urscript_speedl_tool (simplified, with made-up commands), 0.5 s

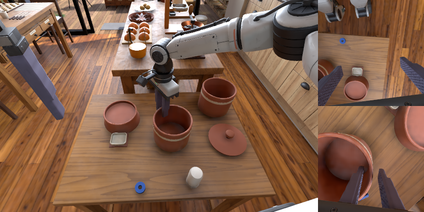R 13 479 421, 0 100 0, -54 0 84, 32. L -239 197 156, 0 100 0, -97 0 -26, 128. Base. Head -15 47. Camera 589, 0 73 68, 100 0 0

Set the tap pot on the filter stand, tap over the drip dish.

right: speedl(in_tool([0.000, 0.000, 0.019, 0.01, 0.00, 0.00]), a=5)
right: rq_move(255)
left: speedl(in_tool([0.000, 0.000, 0.000, 0.00, 0.00, 0.00]), a=5)
left: rq_move(0)
set_base([0.000, 0.000, 0.000])
set_head([0.00, 0.00])
